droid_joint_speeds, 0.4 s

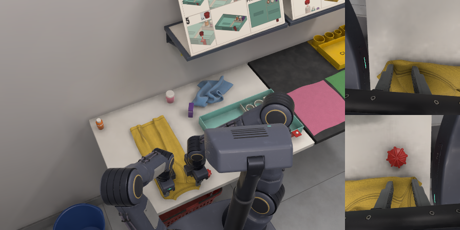R joints -30 22 13 128 -26 49 -27, 275 -43 22, -1 0 -100, -100 1 1, 35. L joints -40 17 -8 130 -21 46 -42, 287 89 22, 0 0 -100, 100 -1 0, 35. Torso joints 406. Base. Camera -294 292 1274, 57 -24 -79, -42 -91 -2

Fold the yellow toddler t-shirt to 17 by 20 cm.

[-0.01, 0.05, -0.02, 0.02, -0.04, -0.06, 0.04, 0.74, 0.04, 0.05, 0.00, 0.02, 0.00, -0.08, -0.02, 0.74, -0.001, 0.000, 0.000, 0.000]
